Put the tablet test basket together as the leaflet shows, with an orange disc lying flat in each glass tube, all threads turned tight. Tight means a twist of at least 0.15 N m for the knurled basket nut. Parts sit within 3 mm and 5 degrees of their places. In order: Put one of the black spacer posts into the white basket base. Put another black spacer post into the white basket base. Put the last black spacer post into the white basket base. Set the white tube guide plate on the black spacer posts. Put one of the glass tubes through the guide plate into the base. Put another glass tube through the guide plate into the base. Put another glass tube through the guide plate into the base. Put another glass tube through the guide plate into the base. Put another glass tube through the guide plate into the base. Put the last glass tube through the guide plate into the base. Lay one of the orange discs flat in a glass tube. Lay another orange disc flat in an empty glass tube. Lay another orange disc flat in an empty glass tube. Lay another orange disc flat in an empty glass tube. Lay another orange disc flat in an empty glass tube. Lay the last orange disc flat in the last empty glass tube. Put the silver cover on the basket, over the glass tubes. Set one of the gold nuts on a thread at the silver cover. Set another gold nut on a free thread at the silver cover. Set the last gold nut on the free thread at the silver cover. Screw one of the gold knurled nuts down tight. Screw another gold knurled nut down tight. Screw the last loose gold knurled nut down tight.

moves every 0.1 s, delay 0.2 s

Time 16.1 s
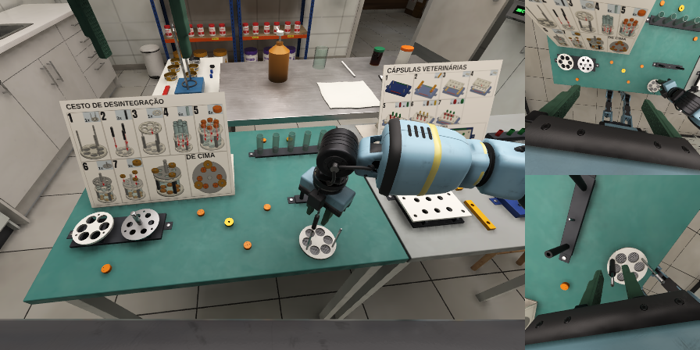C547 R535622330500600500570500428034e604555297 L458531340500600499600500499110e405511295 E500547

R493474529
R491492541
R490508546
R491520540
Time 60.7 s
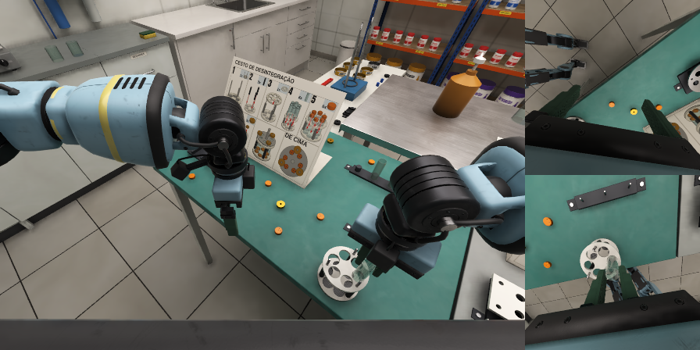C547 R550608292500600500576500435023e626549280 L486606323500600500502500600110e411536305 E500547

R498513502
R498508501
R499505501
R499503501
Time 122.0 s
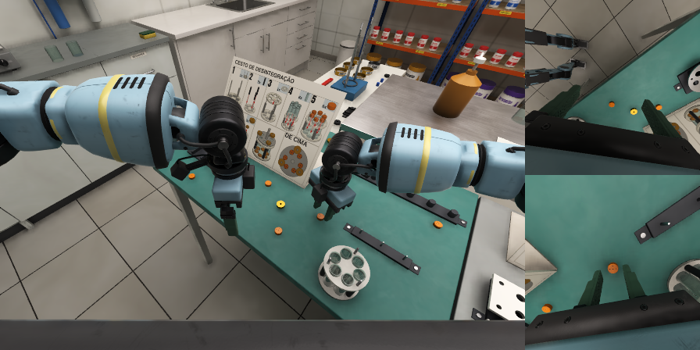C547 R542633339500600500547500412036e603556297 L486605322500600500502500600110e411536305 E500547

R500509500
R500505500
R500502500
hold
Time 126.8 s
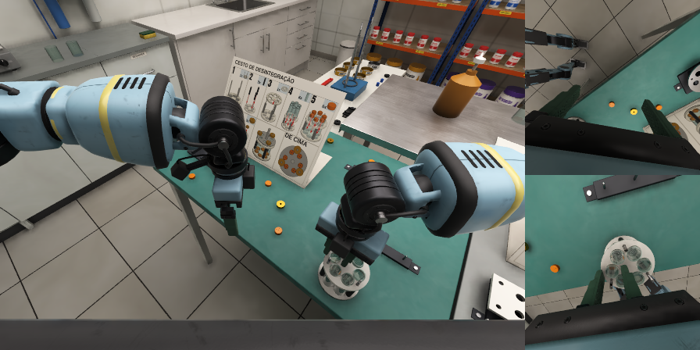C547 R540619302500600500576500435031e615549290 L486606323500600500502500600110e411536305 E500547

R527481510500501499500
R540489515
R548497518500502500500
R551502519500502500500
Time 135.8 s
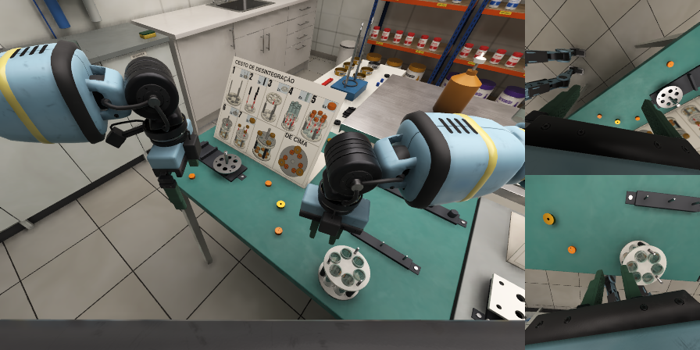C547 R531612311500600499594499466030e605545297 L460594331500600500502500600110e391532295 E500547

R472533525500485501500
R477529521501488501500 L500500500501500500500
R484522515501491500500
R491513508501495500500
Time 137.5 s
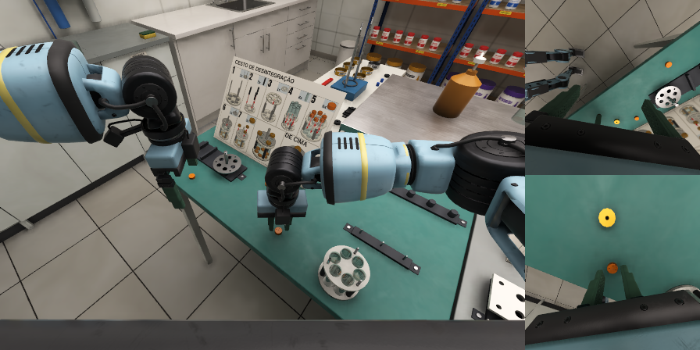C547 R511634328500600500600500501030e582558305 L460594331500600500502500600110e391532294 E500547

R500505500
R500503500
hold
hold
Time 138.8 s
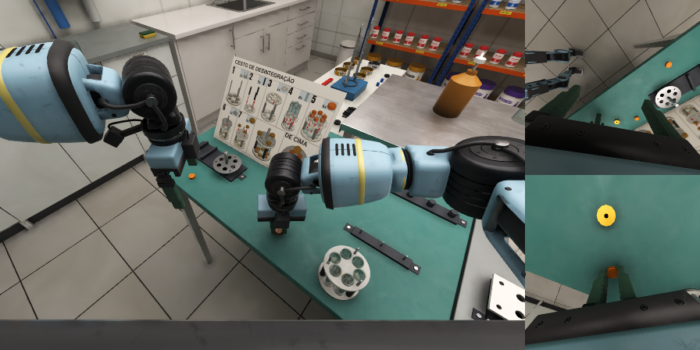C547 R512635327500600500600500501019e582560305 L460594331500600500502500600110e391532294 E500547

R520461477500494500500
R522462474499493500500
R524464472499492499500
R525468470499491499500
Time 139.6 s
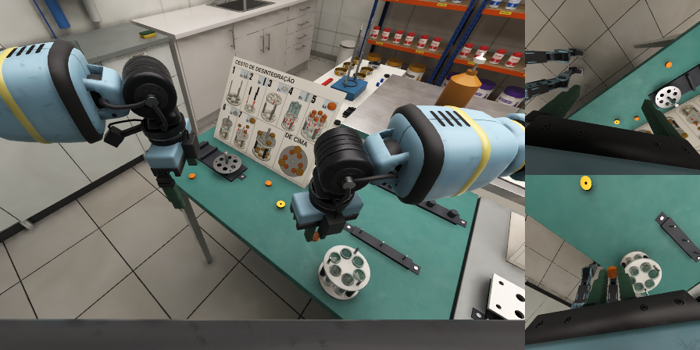C547 R530608306500600500598500522019e604543298 L460594332500600500502500600110e391532295 E500547

R517508480500495499500e515500489
R507508492499497500500
R501508498499499500500
R499506500 L500501500
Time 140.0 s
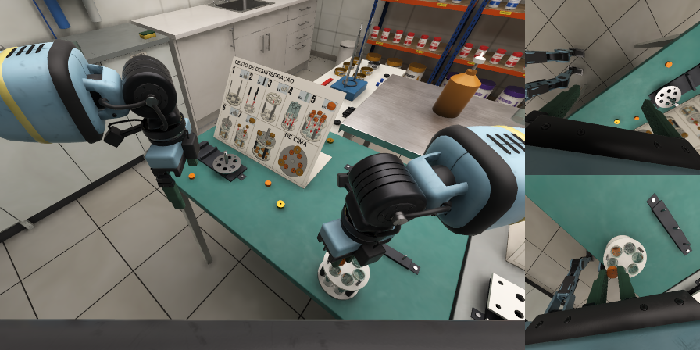C547 R539610295500600501595500532019e614542291 L460594332500600500502500600110e391532295 E500547

R500503500
R500502500
R500501500
hold
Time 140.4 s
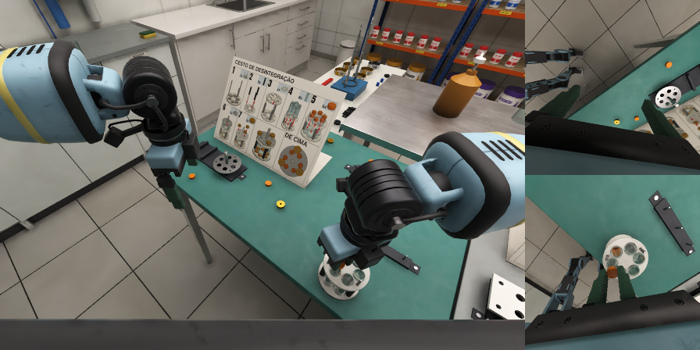C547 R539612295500600500595500532019e614544291 L460594332500600500502500600110e391532295 E500547

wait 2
R500507500
R499514500
R499513500
R500508500
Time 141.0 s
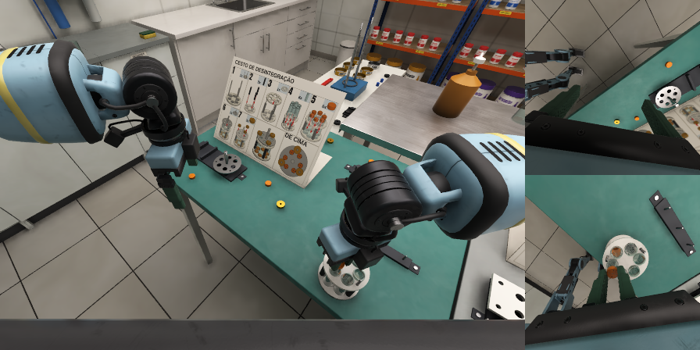C547 R539613295500600500595500532019e614545291 L460594332500600500502500600110e391532295 E500547

R500507500
R501506500
R501505500
hold
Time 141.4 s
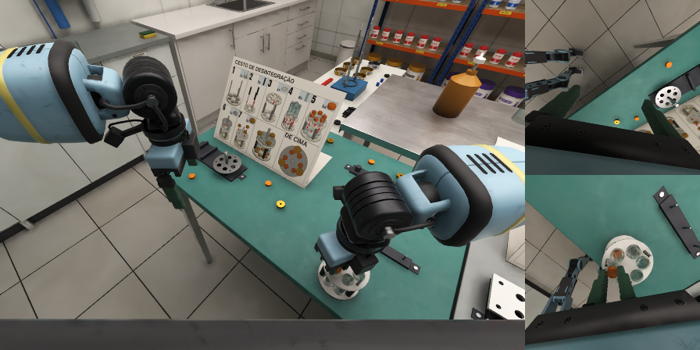C547 R538618295500600500595500532019e614547291 L460594332500600500502500600110e391532295 E500547

R500501500
hold
hold
R500500500500500500511
hold
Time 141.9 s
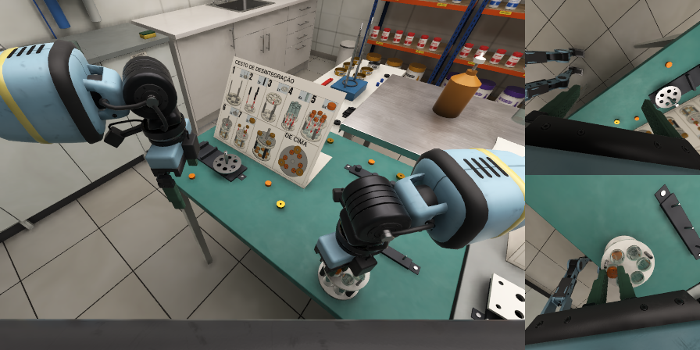C547 R539619295500600500595500532019e614548291 L460594332500600500502500600110e391532295 E500547

hold
hold
R500494500
R500483500
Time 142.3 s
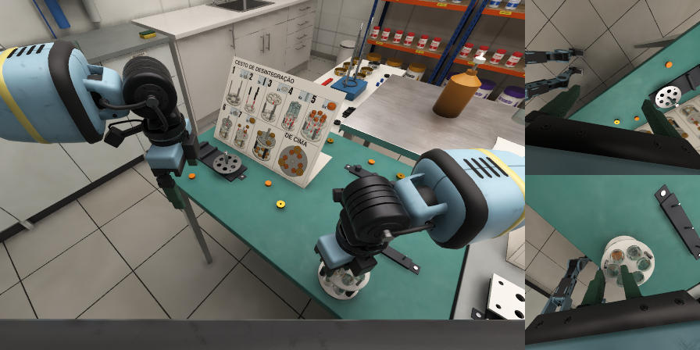C547 R539619295500600500595500532030e614548291 L460594332500600500502500600110e391532295 E500547

R502475501
R505474502
R507478503
R507485503
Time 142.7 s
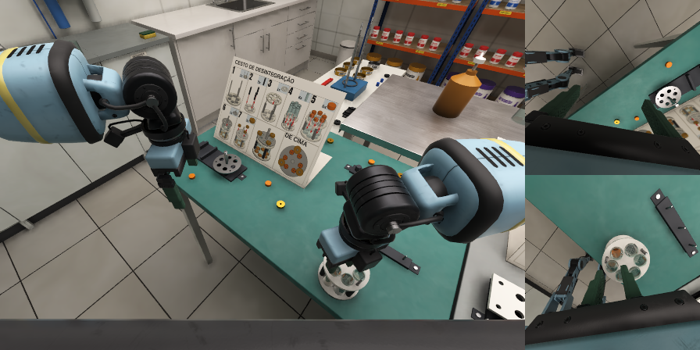C547 R539613295500600500595500532030e615545291 L460594332500600500502500600110e391532295 E500547

R506492502
hold
hold
hold
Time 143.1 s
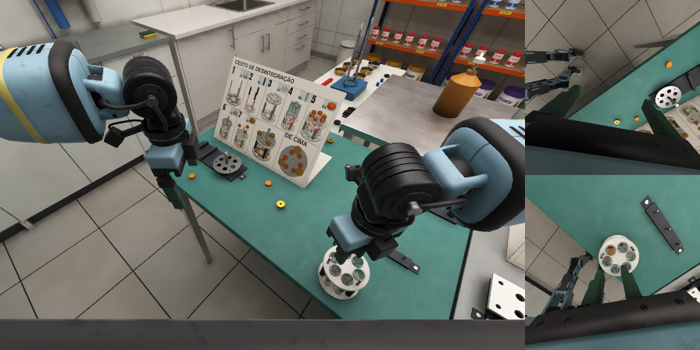C547 R542605296500600500595500532030e618541288 L460594332500600500502500600110e391532295 E500547

B502502503
B506509511
B512517521
B515523527
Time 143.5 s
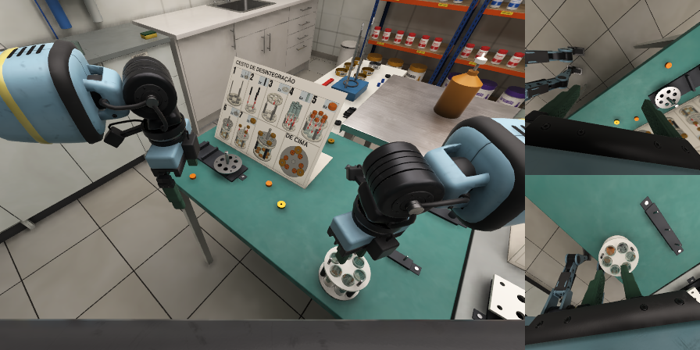C547 R542605296500600500595500532030e618541288 L459594332500600501502499600110e391532295 E500547

B515523526
B512517519
B506507510
B509500510
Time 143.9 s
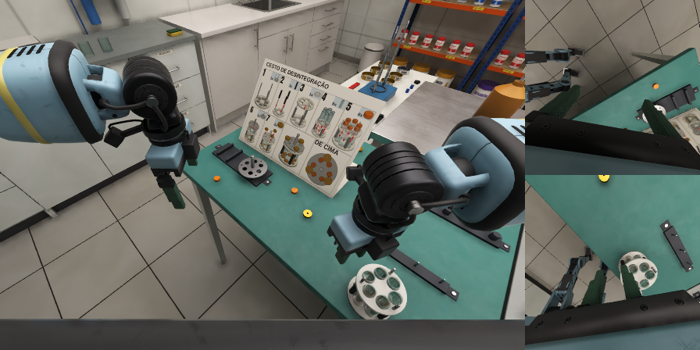C547 R542605296500600500595500532030e620541285 L460595331501600500502500600110e394532294 E500547

B521497521
B535497534
B542498539
B538499535
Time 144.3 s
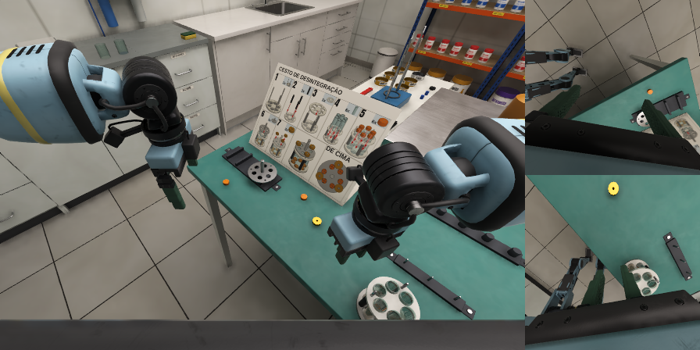C547 R542605297500600501595500532030e618541287 L459593332500600501502499600110e391533296 E500547

B524500522
hold
hold
hold
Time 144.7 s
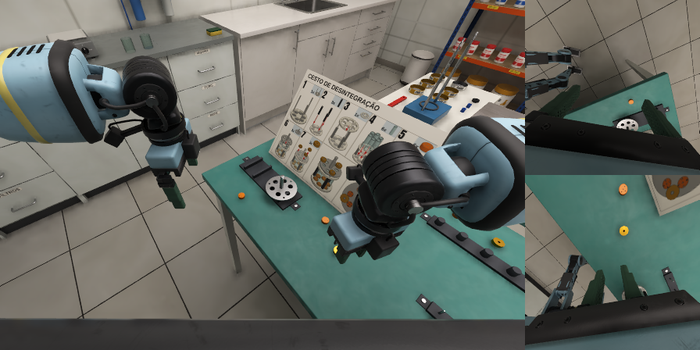C547 R542606296500600499595500532030e618541285 L460595331500600500502500600110e391532293 E500547

hold
hold
hold
hold
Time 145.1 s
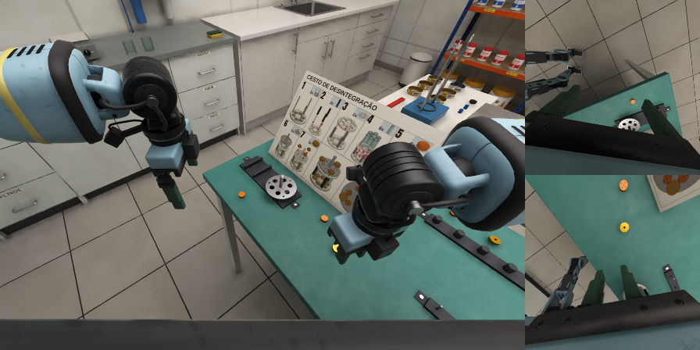C547 R542605296500600500595500532030e618541288 L460594332500600500502500600110e391532294 E500547

hold
hold
hold
R511502504500504500500
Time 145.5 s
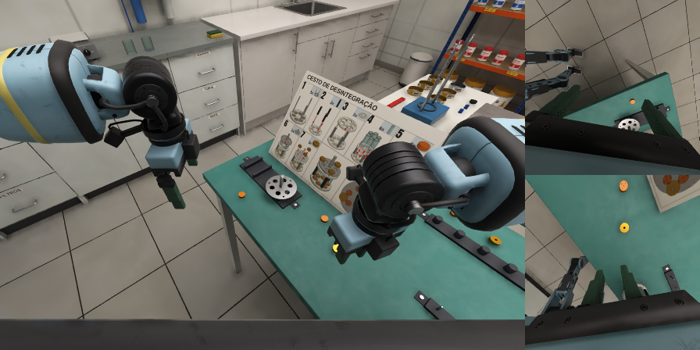C547 R542605296500600500595500532030e618541288 L460594332500600500502500600110e391532295 E500547

R524505508500508500500
R537508512500512500500
R546510515500515500500
R549511517500517500500
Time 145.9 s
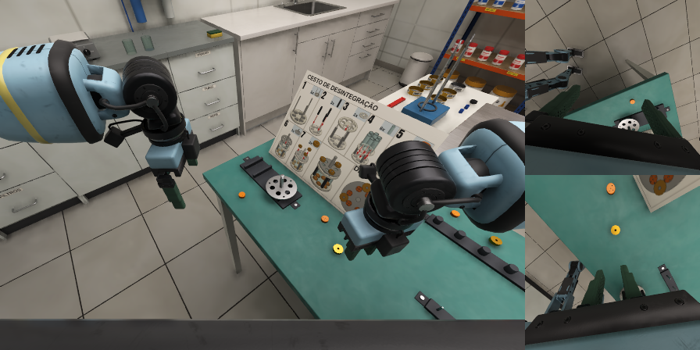C547 R549607299500600500597500524030e622542284 L460594332500600500502500600110e391532295 E500547

R550511519500518500500
R549511519500518499500e518501470
R548511519500518499500
R547511519500518500500
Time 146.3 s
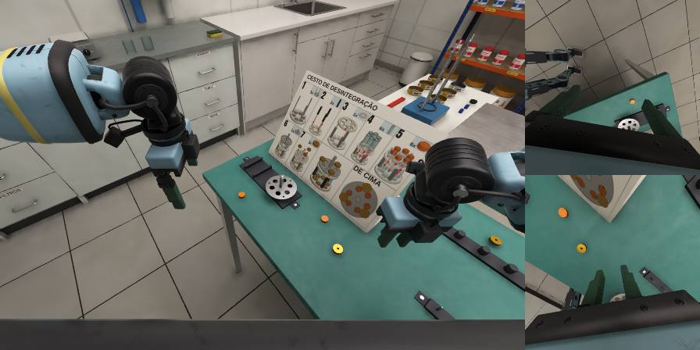C547 R571612306500600500600500498030e634545268 L460594332500600500502500600110e391532295 E500547

R546512518500518500500
R544511519501518499500
R542511519500518499500
R541511519500518499500
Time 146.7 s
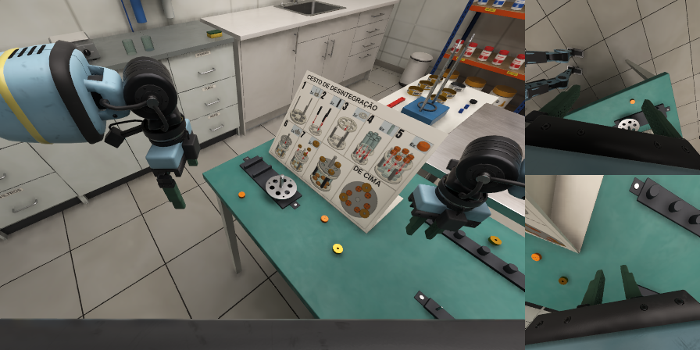C547 R591617315499600500596500471030e640546258 L460594332500600500502500600110e391532295 E500547

R540511519501518500500
R539511519501518500500
R537511519500518499500e498500506
R535511519500518499500e496500510
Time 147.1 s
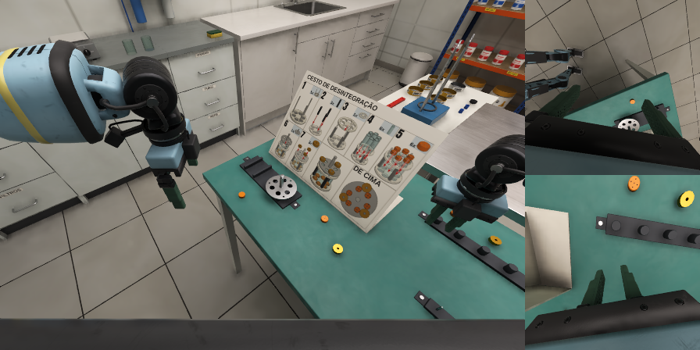C547 R610622323499600500584500445030e641548255 L460594332500600500502500600110e391532295 E500547

R534511519501518499500
R533511519501518500500
R533512518500518500500
R529510518500517500500
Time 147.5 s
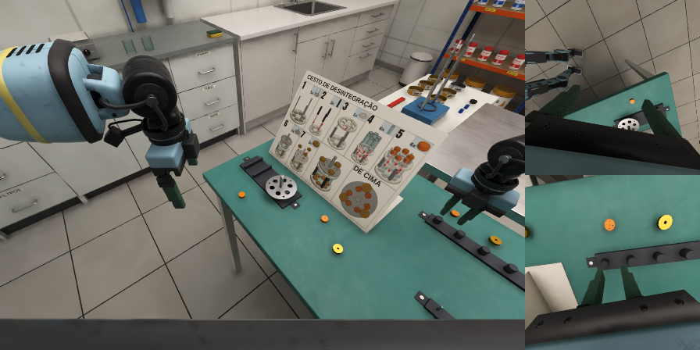C547 R625627331500600500565500424030e639548259 L460594332500600501502499600110e391532295 E500547

R524509515500514499500
R516506510501509499500
R508503506501505499500
R504502503500503500500
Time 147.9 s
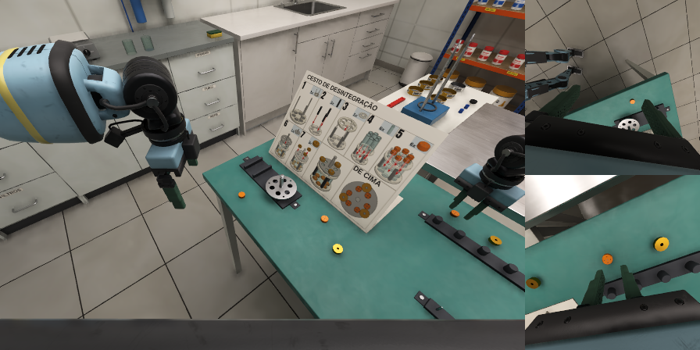C547 R637631338500600499546500411030e636551265 L460594332500600500502500600110e391532295 E500547

R503501502500502500500
hold
hold
R500500500
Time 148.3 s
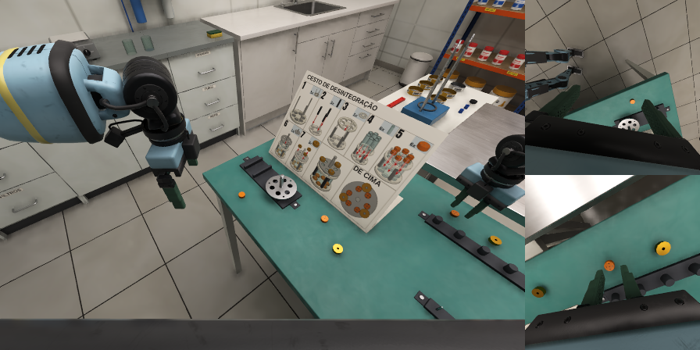C547 R639632340500600500542500409030e635552267 L460594332500600500502500600110e391532295 E500547

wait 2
R500504502
R500509504
R500511504
R500512502
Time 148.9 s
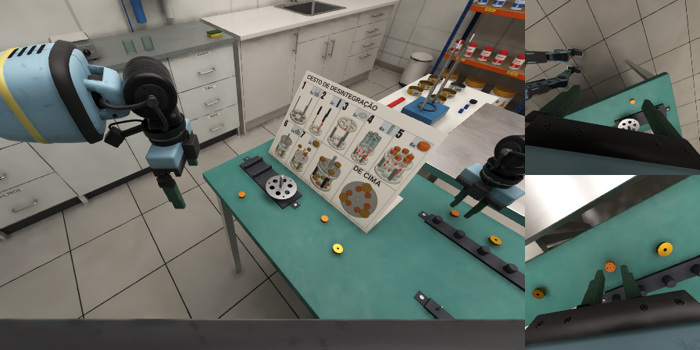C547 R639633340500600500542500409030e634552268 L460594332500600500502500600110e391532295 E500547

R500509500
R500506500
hold
hold
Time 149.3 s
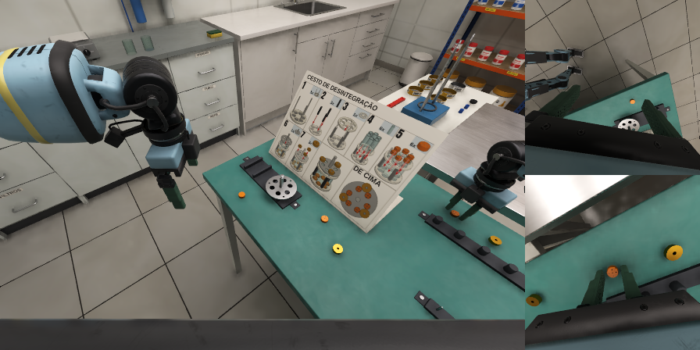C547 R639637341500600500542500409030e633555269 L460594332500600500502500600110e391532295 E500547

hold
R500500500500500500470
hold
hold
hold
